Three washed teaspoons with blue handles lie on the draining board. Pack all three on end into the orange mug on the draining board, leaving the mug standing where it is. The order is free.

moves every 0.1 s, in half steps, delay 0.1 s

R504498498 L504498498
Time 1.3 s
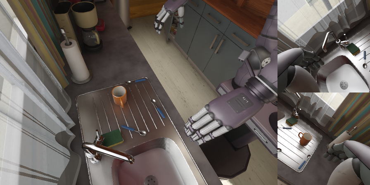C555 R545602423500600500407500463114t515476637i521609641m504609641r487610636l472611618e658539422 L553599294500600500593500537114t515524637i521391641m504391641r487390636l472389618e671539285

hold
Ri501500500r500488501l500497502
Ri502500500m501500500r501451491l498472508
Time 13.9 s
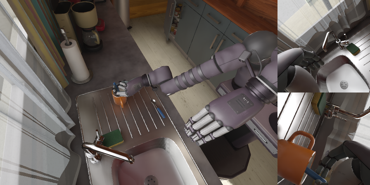C555 R477654368417534543454500411008t515529639i524553640m507552640r491537558l477536552e601573347 L554599294500600500593500537114t515524637i521391641m504391641r487390636l472389618e671539285

R503506500
hold
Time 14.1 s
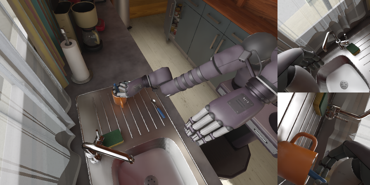C555 R477654368417534543454500411008t515529639i524553640m507552640r491537558l477536552e600573347 L554599294500600500593500537114t515524637i521391641m504391641r487390636l472389618e671539285

hold
hold
R503496500t501518495i498492497m499491496
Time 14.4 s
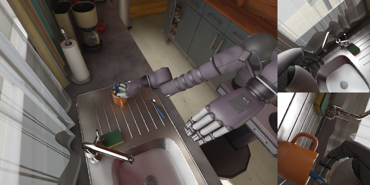C555 R477655368417534543454500411008t515529639i524553640m507552640r491537558l477536552e600573347 L554599294500600500593500537114t515524637i521391641m504391641r487390636l472389618e671539285

R504496498t500506499i499497499m500497499
R510492495t500499500i500501500m500501500
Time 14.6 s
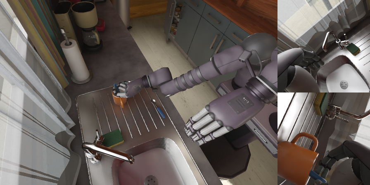C555 R477654368417534543454500411009t515529640i524553640m506553641r491537558l477536552e600573347 L554599294500600500593500537114t515524637i521391641m504391641r487390636l472389618e671539285

R517488493t500497500i500503500m500503500
R528474487500502500500t500496500i500505500m500505500
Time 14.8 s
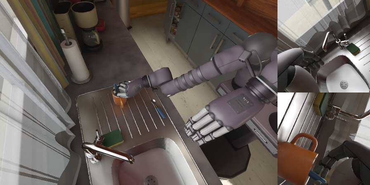C555 R478654368417534543454500411013t515527640i524554640m507554641r491537558l477536552e601572347 L554599294500600500593500537114t515524637i521391641m504391641r487390636l472389618e671539285

R537458482499502499500t500490500i500511500m500512500r500498505l501498504
R549432474495504493500t500493500i500509500m500509500r500498506l501497507
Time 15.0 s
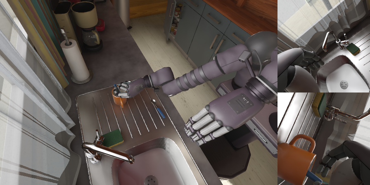C555 R480651366417535544453500412021t515523640i524559640m507559641r491536559l477535553e604570346 L554599294500600500593500537114t515524637i521391641m504391641r487390636l472389618e671539285

R561414471493508486500t500496500r500498506l501497507
R570402466487514478500r500498506l500499506
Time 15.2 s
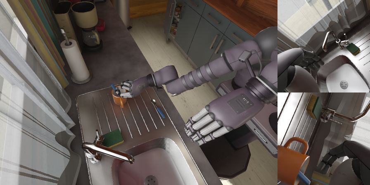C555 R485645364419538544452500412031t515519640i524565640m507565641r491534564l478533558e610564347 L554599294500600500593500537114t515524637i521391641m504391641r487390636l472389618e671539285

R577406464482518469500r500498506l500499504
R588426460473524461500
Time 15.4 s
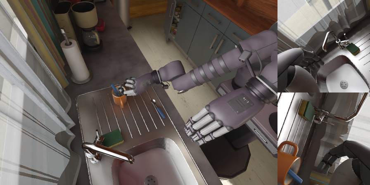C555 R491638361424545546448500415031t515519640i524565640m507565641r491533568l478532561e619557348 L554599294500600500593500537114t515524637i521391641m504391641r487390636l472389618e671539285

R597452460469528454500
R604488458463530451500
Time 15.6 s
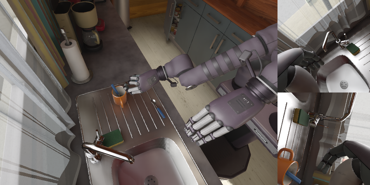C555 R499633358433558547442499418031t515519640i524565640m507565641r491532570l478532562e627551350 L554599294500600500593500537114t515524637i521391641m504391641r487390636l472389618e671539285

R606518458461532450500
R605548462460532451500
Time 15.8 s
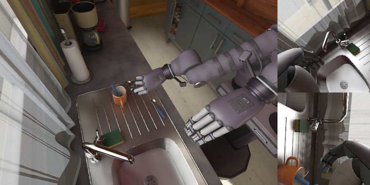C555 R508635355446572545435499424031t515519640i524565640m507565641r491532570l478532562e633549350 L554599294500600500593500537114t515524637i521391641m504391641r487390636l472389618e671539285

R599570467460530454500
R592588472459530459500
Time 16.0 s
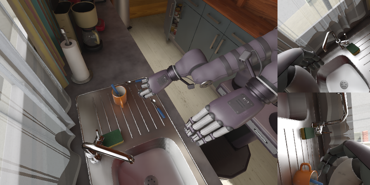C555 R517640351461583540429500430031t515519640i524565640m507565641r491532570l478532562e635548350 L554599294500600500593500537114t515524637i521391641m504391641r487390636l472389618e671539285

R583596475457528462500
R573602481454530462500
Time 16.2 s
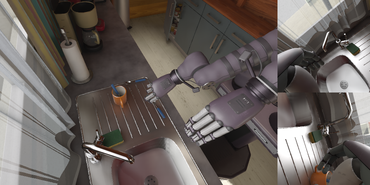C555 R525649349473591533423501436031t515519640i524565640m507565641r491532570l478532562e634548352 L554599294500600500593500537114t515524637i521391641m504391641r487390636l472389618e671539285

R563602486452528463500
R550594491454528467500
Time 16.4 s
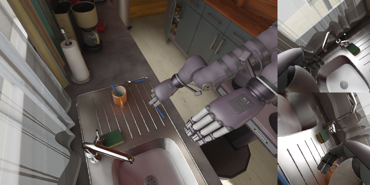C555 R531658347486596522418501443031t515519640i524565640m507565641r491532570l478532562e629547357 L554599294500600500593500537114t515524637i521391641m504391641r487390636l472389618e671539285

R538580493460524473500
R525556498469518481500
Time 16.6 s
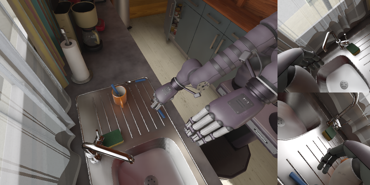C555 R535666345496599511414502449031t515519640i524565640m507565641r491532570l478532562e623547363 L554599294500600500593500537114t515524637i521391641m504391641r487390636l472389618e671539285

R514536499478512489500
R507516501487506494500
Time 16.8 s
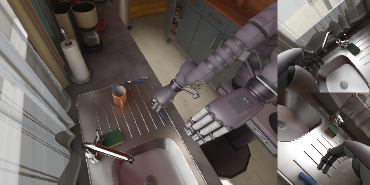C555 R537670345500600504412502452031t515519640i524565640m507565641r491532570l478532562e619547369 L554599294500600500593500537114t515524637i521391641m504391641r487390636l472389618e671539285

hold
R503500500
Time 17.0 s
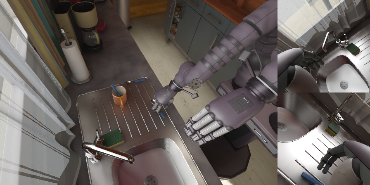C555 R537671345502600501412502453031t515519640i524565640m507565641r491532570l478532562e617547371 L554599294500600500593500537114t515524637i521391641m504391641r487390636l472389618e671539285

hold
hold
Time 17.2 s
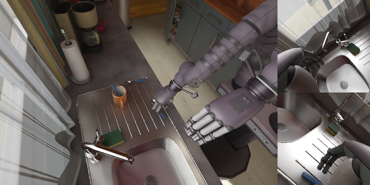C555 R537671345502600501412502453031t515519640i524565640m507565641r491532570l478532562e617547371 L554599294500600500593500537114t515524637i521391641m504391641r487390636l472389618e671539285

R503506497
R504514493
R506526487
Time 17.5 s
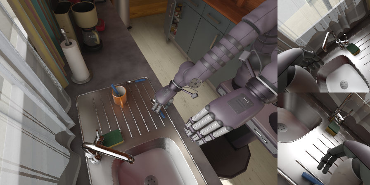C555 R537671345502600501412502453031t515519640i524565640m507565641r491532570l478532562e616547371 L554599294500600500593500537114t515524637i521391641m504391641r487390636l472389618e671539285

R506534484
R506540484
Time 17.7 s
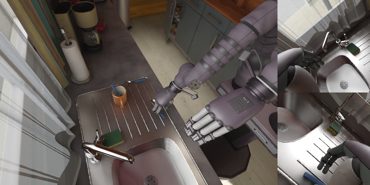C555 R538673344502600501412502453031t515519640i524565640m507565641r491532570l478532562e615549370 L554599294500600500593500537114t515524637i521391641m504391641r487390636l472389618e671539285

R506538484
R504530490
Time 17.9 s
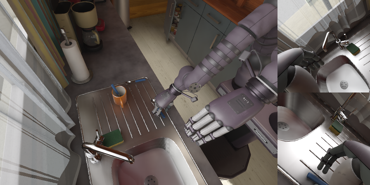C555 R538677342502600501412502453031t515519640i524565640m507565641r491532570l478532562e612550370 L554599294500600500593500537114t515524637i521391641m504391641r487390636l472389618e671539285

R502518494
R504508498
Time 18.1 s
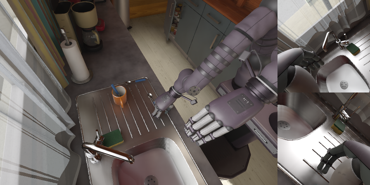C555 R538680341502600501412502453030t515519640i524564640m507564640r491532570l478532562e611551369 L554599294500600500593500537114t515524637i521391641m504391641r487390636l472389618e671539285

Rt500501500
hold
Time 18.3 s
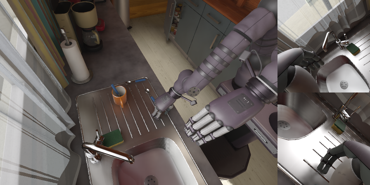C555 R538680341501600501412502453030t514519640i524564640m506564640r491532570l478532562e611551370 L554599294500600500593500537114t515524637i521391641m504391641r487390636l472389618e671539285

hold
R504498501t501501500i500501501
R503490503
R499480513
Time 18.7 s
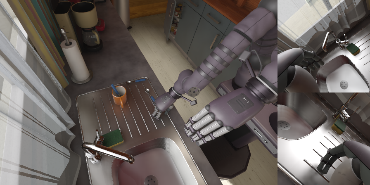C555 R538679341502600501412502453030t515519640i524564640m506564640r491532570l478532562e611551369 L554599294500600500593500537114t515524637i521391641m504391641r487390636l472389618e671539285

R494472524
R487470542500498500500
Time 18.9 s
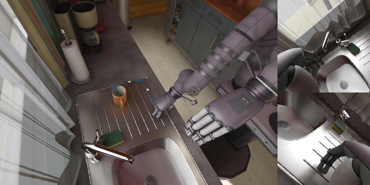C555 R538678342502600501412502453030t515520640i524565641m506564640r491532570l478532562e612550370 L554599294500600500593500537114t515524637i521391641m504391641r487390636l472389618e671539285

R479476557i500499500
R475486571500496500500
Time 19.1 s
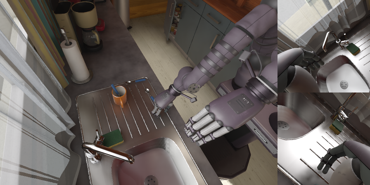C555 R537676345502600501412502453030t515520640i524565641m506564640r491532570l478532562e612549374 L554599294500600500593500537114t515524637i521391641m504391641r487390636l472389618e671539285

R472496577
R475508574500496500500
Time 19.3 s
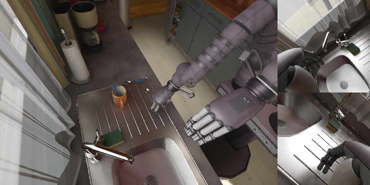C555 R534675351502600501412502452030t515520640i524564641m506564640r491532570l478532562e611549380 L554599294500600500593500537114t515524637i521391641m504391641r487390636l472389618e671539285

R480516559
R487524539
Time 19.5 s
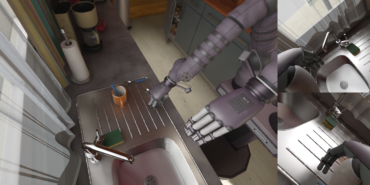C555 R532676357502600501413502451030t515520640i524564641m506564640r491532570l478532562e608550385 L554599294500600500593500537114t515524637i521391641m504391641r487390636l472389618e671539285

R493526523
R499522510
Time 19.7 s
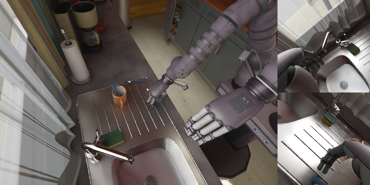C555 R531678360502600501413502451030t515520640i524564641m506564640r491532570l478532562e606551387 L554599294500600500593500537114t515524637i521391641m504391641r487390636l472389618e671539285

R502514504
hold
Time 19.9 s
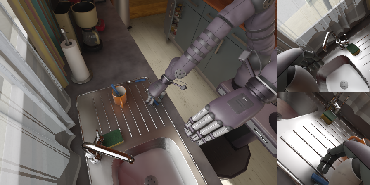C555 R530679361502600501413502451029t515520640i524563640m506564640r491532570l478532562e605552389 L554599294500600500593500537114t515524637i521391641m504391641r487390636l472389618e671539285

Ri500501500
Ri500502500
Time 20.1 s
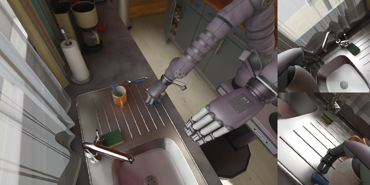C555 R530680361501600501413502451029t515520640i524563640m506564640r491532570l478532562e605552389 L554599294500600500593500537114t515524637i521391641m504391641r487390636l472389618e671539285

hold
Ri500502501
Rt500499500
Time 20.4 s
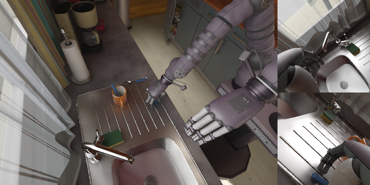C555 R530680361502600501413502451029t515520640i524564640m507565640r491532570l478532562e605552389 L554599294500600500593500537114t515524637i521391641m504391641r487390636l472389618e671539285

Rt500505500i500497501m500495500
Ri500496500
Ri500496500m500495500
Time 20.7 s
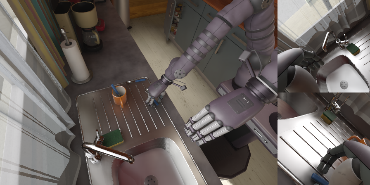C555 R530680361501600501413501451025t515522640i524563640m507562640r491532570l478532562e605552389 L554599294500600500593500537114t515524637i521391641m504391641r487390636l472389618e671539285

R504506501t500504500i500495500m500495500
Rm500495500
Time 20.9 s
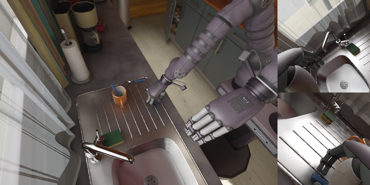C555 R530680361501600501413502451020t516524639i524560640m506559640r491532570l478532562e605552389 L554599294500600500593500537114t515524637i521391641m504391641r487390636l472389618e671539285

Rt499504500i500496500m500495500
Rt499505500i500496500m500495500
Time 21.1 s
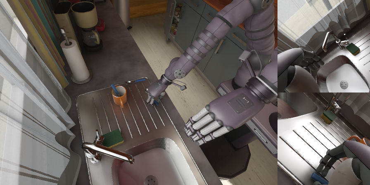C555 R530680361502600501413502451017t516525640i524558640m506556640r491532570l478532562e605552389 L554599294500600500593500537114t515524637i521391641m504391641r487390636l472389618e671539285

Ri500496500m500495500
Rt500505500i500496501m500495500
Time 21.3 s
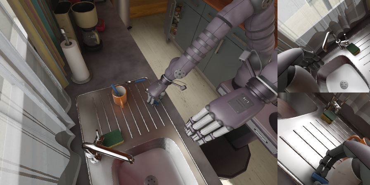C555 R531680361502600501413502451013t515526640i524555640m507553641r491532570l478532562e605552388 L554599294500600500593500537114t515524637i521391641m504391641r487390636l472389618e671539285

Rt500501500i500496501m500501500
Ri500495500
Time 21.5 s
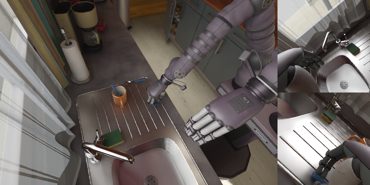C555 R530679361502600501413502451012t516525640i524553641m507551641r491532570l478532562e605552388 L554599294500600500593500537114t515524637i521391641m504391641r487390636l472389618e671539285

Rt500507498i499498499m500497498
Rt501517496i498495498m499491497r500500498l500501498
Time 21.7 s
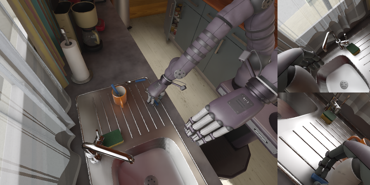C555 R530679361502600501413502451012t515525640i524551641m507553641r491532570l478532562e605552388 L554599294500600500593500537114t515524637i521391641m504391641r487390636l472389618e671539285

Rt502525493i498492496m499488495r500500496l500500497
R503502503t502527491i498490495m499488494l500501497
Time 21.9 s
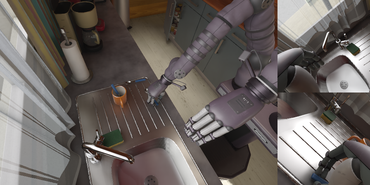C555 R530680361502600501413502451010t515526640i523551640m506550640r491532569l478532561e605552388 L554599294500600500593500537114t515524637i521391641m504391641r487390636l472389618e671539285

R501494501499502499500t502526492r500501496l500501497
R496480502494508498500i497490495r500501496l500501497
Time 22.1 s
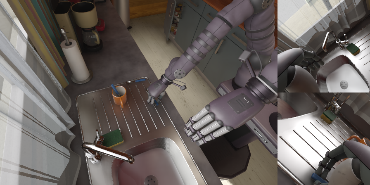C555 R530680361502600501413502451008t516527640i524551640m506550640r491532566l478532559e605552388 L554599294500600500593500537114t515524637i521391641m504391641r487390636l472389618e671539285

R488462505488516495500l500501497
R481442510480528493500r500501497l500501497
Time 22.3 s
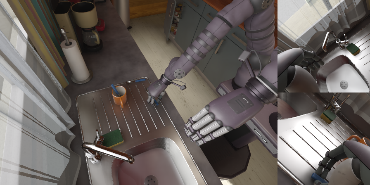C555 R530678361503600499412502453008t516528640i523551640m506550640r491533563l478533557e606551389 L554599294500600500593500537114t515524637i521391641m504391641r487390636l472389618e671539285

R471428515472540489500i498489495r500501497l500501497e525482490
R463420518465550488500e524484491
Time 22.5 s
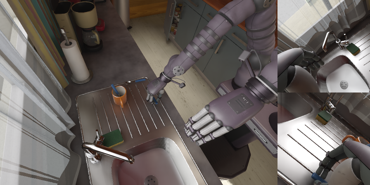C555 R528674362505600493409502460008t516528640i523551640m506550640r491534561l478534555e608550389 L554599294500600500593500537114t515524637i521391641m504391641r487390636l472389618e671539285

R455418521461558487500r500501497l500501498e520486496
R449418522455560490500e515490508
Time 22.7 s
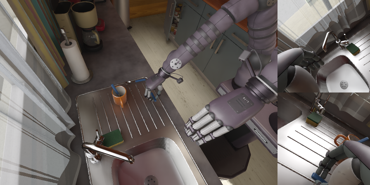C555 R525667363507598482404502473008t516528640i523551640m506550640r491534560l478534554e610548388 L554599294500600500593500537114t515524637i521391641m504391641r487390636l472389618e671539285

R446420525454562492500e513492512
R442420526453562496500m499488494r500501499l499501499e511492515
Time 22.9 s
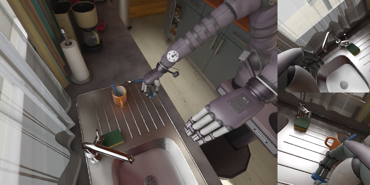C555 R521660364506595469401503490008t516528640i523551640m506550640r491535558l478535553e611548389 L554599294500600500593500537114t515524637i521391641m504391641r487390636l472389618e671539285

R439420526452564500500e511492515
R438420525452564506500e510492516
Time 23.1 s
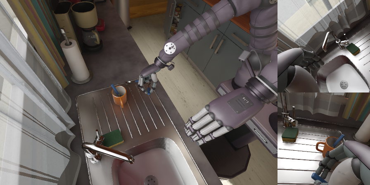C555 R515654366500590456400504508008t516528640i523551640m506550641r491536558l477536552e612547391 L554599294500600500593500537114t515524637i521391641m504391641r487390636l472389618e671538285

R438424522454564510500e511494515
R437426519456562514500
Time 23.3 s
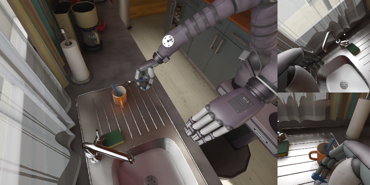C555 R509647367490583445403505525008t516528640i523551640m506550641r491536557l477536552e613546392 L554599294500600500593500537114t515524637i521391641m504391641r487390636l472389618e671538285

R437430519457562515500
R443438516460558518500
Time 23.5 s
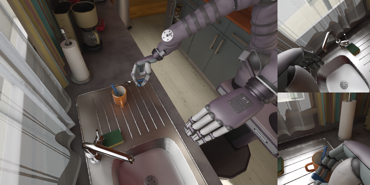C555 R503641368476575438409506542008t516528640i523551640m506550641r491536557l477536552e614546394 L554599294500600500593500537114t515524637i521391641m504391641r487390636l472389618e671539285

R450448512466552518500
R457456510470548519500
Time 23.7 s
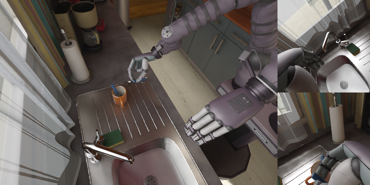C555 R497635369462566435417507555008t516528640i523551640m506550641r491536557l477536552e614546397 L554599294500600500593500537114t515524637i521391641m504391641r487390636l472389618e671539285

R459458507473548522500
R459458504472550526500
